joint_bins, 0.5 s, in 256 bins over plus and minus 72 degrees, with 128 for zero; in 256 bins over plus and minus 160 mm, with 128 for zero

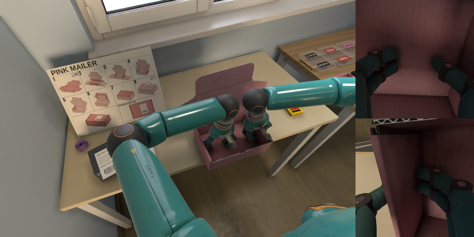R joints 100 35 -77 94 73 -101 -18, 485 -72 32, 4 -30 -95, -13 94 -31, 12, tips 0 -19 145, 12 10 147, -12 10 147. L joints 96 49 -75 104 78 -83 -5, 476 86 20, 1 0 -100, -15 99 0, 45, tips 0 32 146, 12 -31 146, -12 -31 146. Torso joints 380. Base. Camera 140 255 657, 62 -4 -78, -16 -98 -8

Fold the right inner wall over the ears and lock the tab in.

128 128 128 128 128 128 128 0 128 146 118 128 114 120 128 114 121 128 128 128 128 128 128 128 90 128 127 128 128 128 128 128 128 128 128 128 128 128
